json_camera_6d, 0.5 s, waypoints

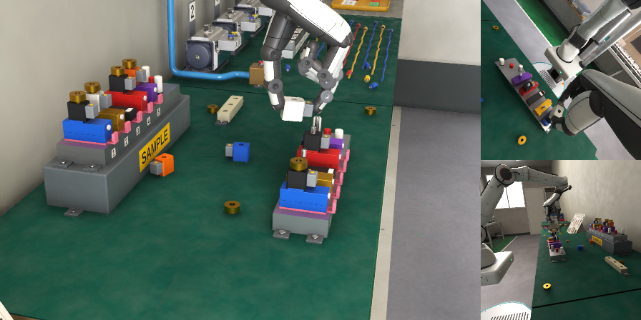R 90 -92 969, -13 91 40, 98 7 16, 23, tips 21 36 176, 22 97 178, 9 64 89, -14 61 79, -31 59 72. Base. Camera 517, 2 -91 -41
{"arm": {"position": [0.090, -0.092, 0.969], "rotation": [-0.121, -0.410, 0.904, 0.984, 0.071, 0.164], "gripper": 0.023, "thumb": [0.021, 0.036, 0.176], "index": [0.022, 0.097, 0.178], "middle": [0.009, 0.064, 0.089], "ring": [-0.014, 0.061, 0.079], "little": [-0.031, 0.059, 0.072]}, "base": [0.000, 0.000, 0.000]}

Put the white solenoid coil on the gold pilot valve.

{"arm": {"position": [0.111, -0.062, 1.004], "rotation": [0.221, -0.397, 0.891, 0.975, 0.112, -0.192], "gripper": 0.007, "thumb": [0.023, 0.060, 0.170], "index": [0.024, 0.075, 0.172], "middle": [0.009, 0.063, 0.089], "ring": [-0.014, 0.060, 0.079], "little": [-0.031, 0.059, 0.072]}, "base": [0.000, 0.000, 0.000]}
